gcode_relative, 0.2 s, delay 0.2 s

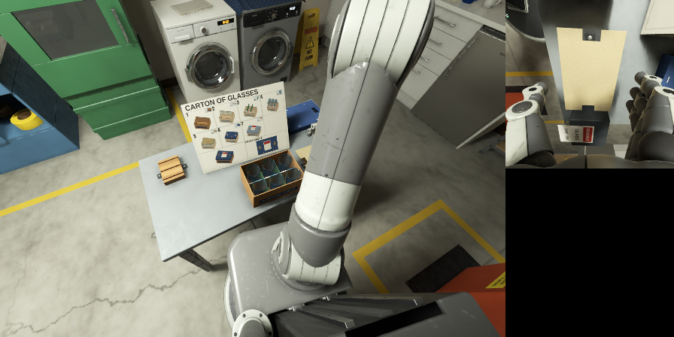R 456 -295 106, -1 0 -100, 99 14 -1, 152, tips 0 -88 176, 30 87 178, 0 87 178, -30 87 178. Base. Camera 7 140 772, 52 -13 -84, -24 -97 0

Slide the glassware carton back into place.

G91 G1 X-0.5 Y-0.7 Z-22.0 A0.0 B-0.2 C0.0 S152.0
